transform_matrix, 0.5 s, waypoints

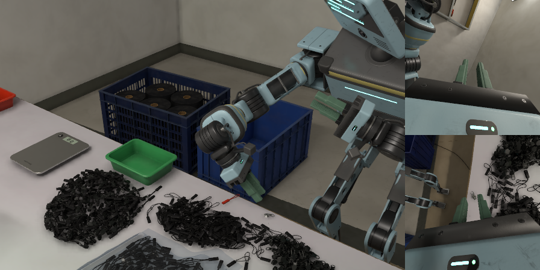R 649 -76 71, -25 61 -75, 93 38 0, 24. L 562 23 359, 28 -90 34, 15 40 91, 21. Camera 1502 514 865, -63 -59 -51, -68 73 -1
right matrix: -0.286 0.925 -0.249 0.649 0.695 0.379 0.611 -0.076 0.659 0.001 -0.752 0.071; gripper: 0.024
left matrix: 0.949 0.153 0.276 0.562 0.198 0.395 -0.897 0.023 -0.246 0.906 0.345 0.359; gripper: 0.021

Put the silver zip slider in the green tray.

right matrix: -0.288 0.926 -0.245 0.640 0.698 0.378 0.608 -0.052 0.656 0.004 -0.755 0.014
left matrix: 0.972 -0.044 0.230 0.553 0.233 0.284 -0.930 0.012 -0.025 0.958 0.287 0.348
